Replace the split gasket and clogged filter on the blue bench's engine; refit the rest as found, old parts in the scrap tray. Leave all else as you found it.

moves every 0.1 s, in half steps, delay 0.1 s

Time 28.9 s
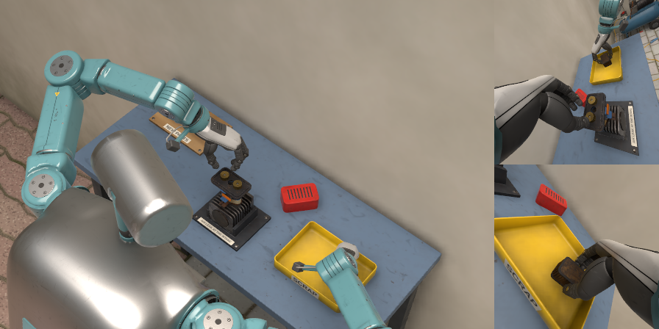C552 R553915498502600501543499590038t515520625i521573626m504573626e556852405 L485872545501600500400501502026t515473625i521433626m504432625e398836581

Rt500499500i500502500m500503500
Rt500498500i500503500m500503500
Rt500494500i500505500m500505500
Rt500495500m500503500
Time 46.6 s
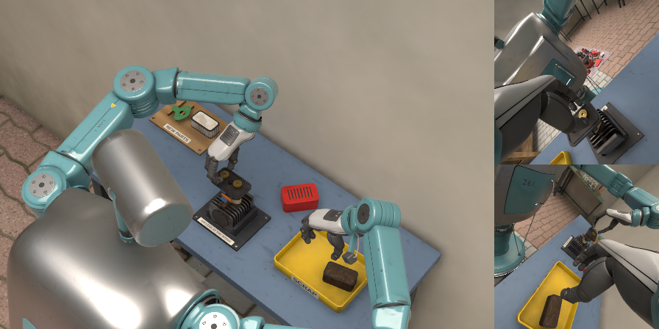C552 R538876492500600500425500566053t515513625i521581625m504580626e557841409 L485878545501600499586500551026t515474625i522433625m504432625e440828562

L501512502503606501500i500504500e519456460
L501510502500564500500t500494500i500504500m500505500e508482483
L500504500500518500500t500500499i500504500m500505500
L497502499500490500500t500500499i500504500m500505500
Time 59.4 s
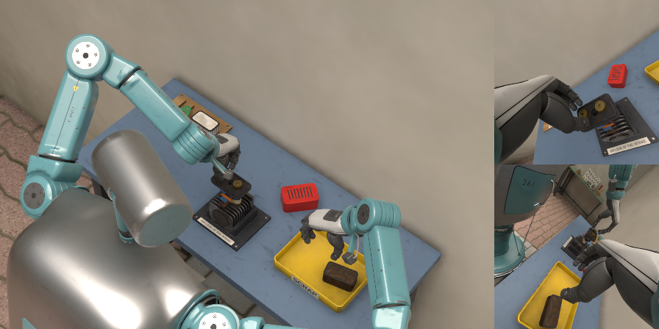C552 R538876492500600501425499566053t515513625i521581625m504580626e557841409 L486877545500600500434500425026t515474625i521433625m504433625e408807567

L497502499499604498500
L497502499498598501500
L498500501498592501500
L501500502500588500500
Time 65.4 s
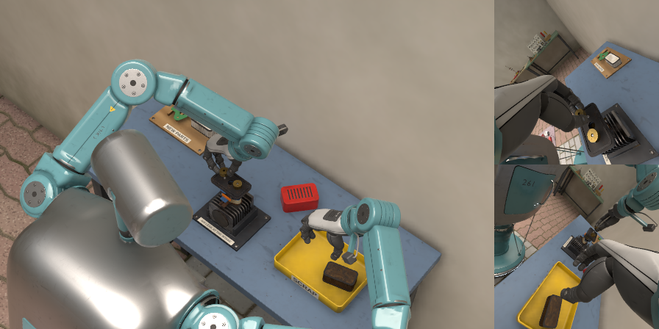C552 R538876492500600501425500566053t515513625i521581625m504580626e557841409 L485875546500600500580500440012t514469624i520443625m503441626e440805546

L500496500
hold
hold
L496488505500522500500
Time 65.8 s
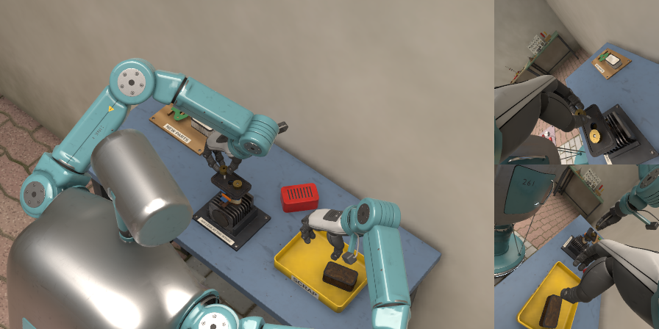C552 R538876492500600501425500566053t515513625i521581625m504580626e557841409 L485874546500600500580500440012t514469624i520443625m503441626e440805546

L491478511500548500500
L481480518500578500500
L477488523500602500500
L475496527500614500500e399482551
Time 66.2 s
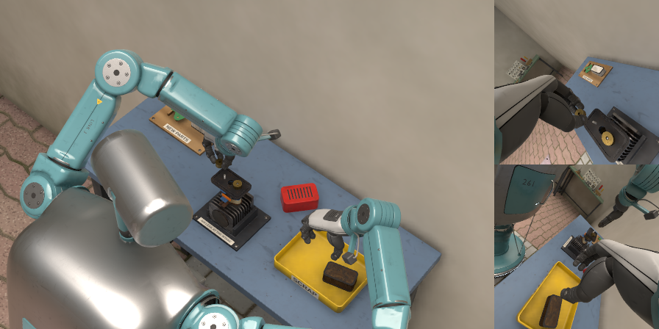C552 R538876492500600501425499566053t515513625i521581625m504580626e557841409 L482871549500600500548500413012t514469624i520443625m503441626e433801549

L474502525500616500500
L474510525500616500500i500511496m501510495
L474518525500616500500e368548573
L472526526500616500500e363568566
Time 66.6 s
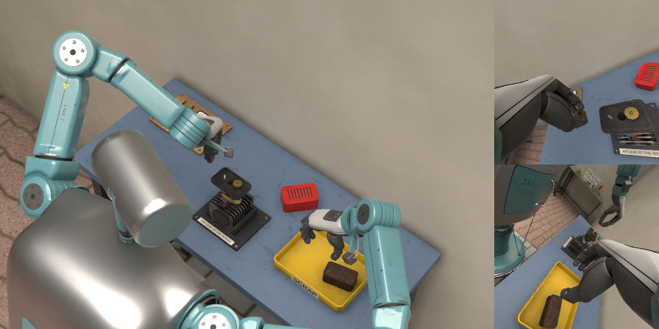C552 R538876492500600501425499566053t515513625i521581625m504580626e557841409 L476873555500600500456500410012t514469624i521443625m503441626e403804566

L470534527500614500500e366586555
L473544528500604500500e384590540
L475554527500594500500e410584525
L476570526500582500500e436576517
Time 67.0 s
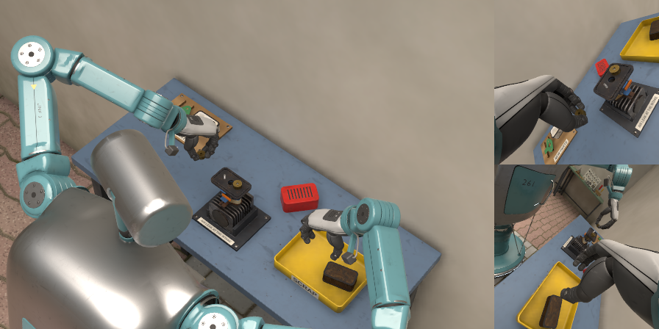C552 R538876492500600501425500566053t515513625i521581625m504580626e557841409 L471882560500600500406500466012t514469624i521443625m503441625e379822575

L477596523500570500500e460572515
L480614521500550500500e481566515
Re499500498 L487614516502526499500e497558514
L493596507e505552511
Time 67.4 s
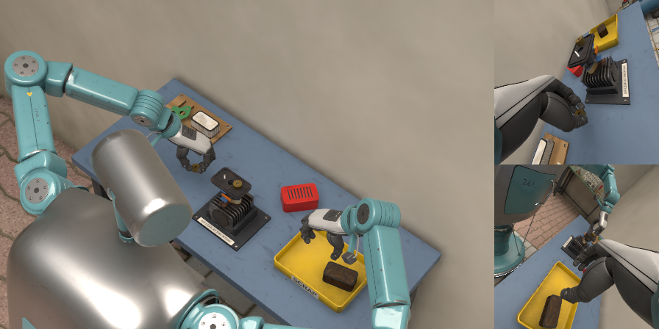C552 R538876492500600501425500566053t515513625i521581625m504580626e557841409 L467904565500600500400500503012t514469624i521443625m503441625e374836578

L497570502
L498548501
L500534500
L500524500
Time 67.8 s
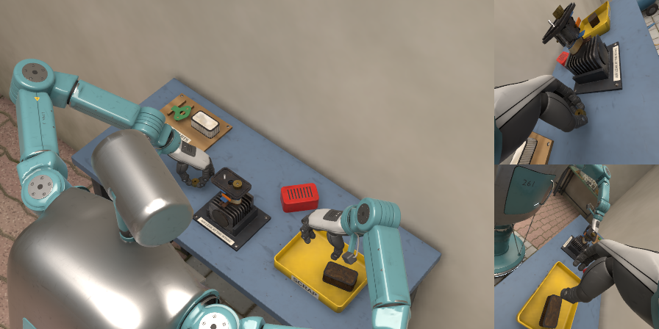C552 R538876492500600501425500566053t515513625i521581625m504580626e557841409 L466915565500600500400500503012t514469624i521443625m503441625e375842579

Lt502482494i499510496
L500502500
hold
L500500500
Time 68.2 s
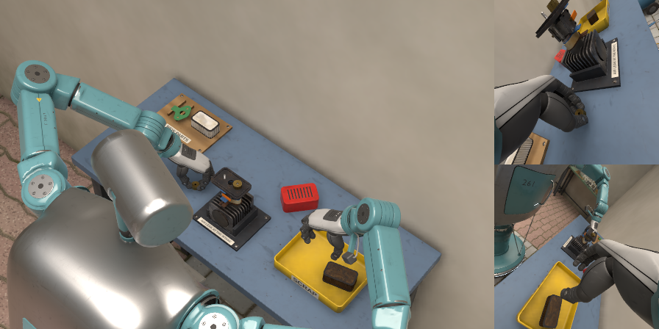C552 R538876492500600501425500566053t515513625i521581625m504580626e557841409 L466917565500600500400500503012t515469624i521443625m503442625e376843579

Lt500490497i499505498m501506497
Lt500499500i500501500m500501500
Lt500501500i500499500m500499500
Lt500501500i500498500m500498500
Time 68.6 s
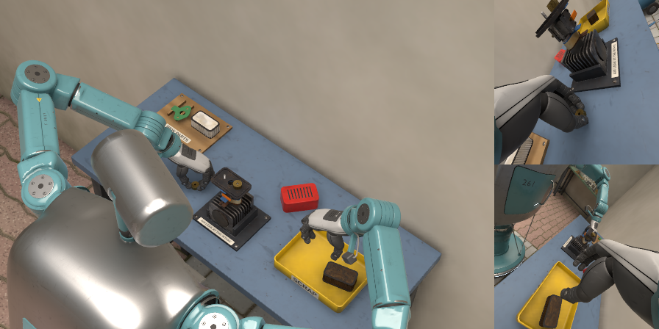C552 R538876492500600501425500566053t515513625i521581625m504580626e557841409 L466917565500600500400500503014t515471625i521443625m504441626e376843580

Lt500501500i500498500m500498500
Lt500502500i500497500m500497500
Lt500504500i500492500m500493500
Lt500503500i500493500
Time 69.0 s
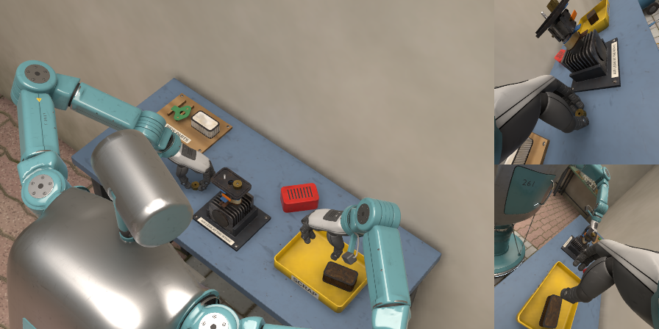C552 R538876492500600501425500566053t515513625i521581625m504580626e557841409 L466917565500600500400500503021t515473625i521439625m504437626e376843579

Lt500501500m500496500
Lt500499500
L500490500t500501500i500497500m501498500
L500472500t500501500
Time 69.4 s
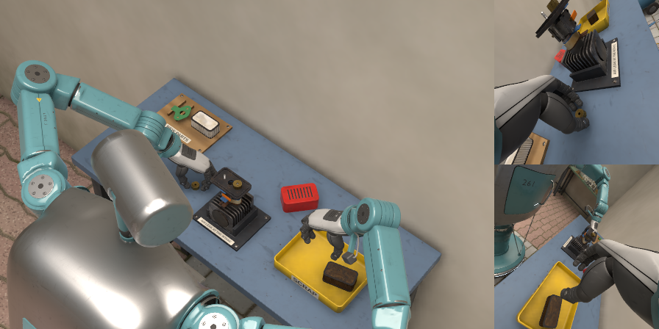C552 R538876492500600501425500566053t515513625i521581625m504580626e557841409 L466916565500600500400500503026t515474625i521433625m504433626e376843579

L502448499t500499500i499500500m501500500
L502428499i500501500m500501500
L504410495
L511392488e499452488
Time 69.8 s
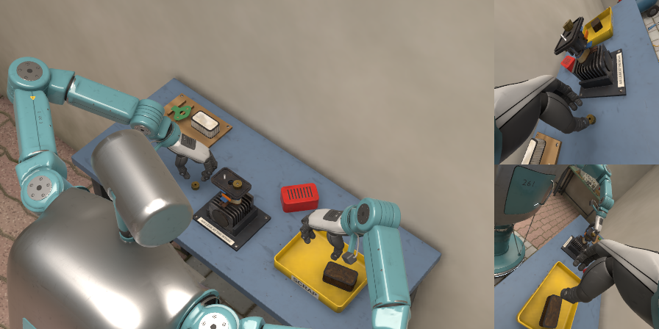C552 R538876492500600501425500566053t515513625i521581625m504580626e557841409 L466905565500600500400500503026t515474625i521433625m504432626e374839578

L523382477e516444492
L537384465e533436492
L550396452
L562412439
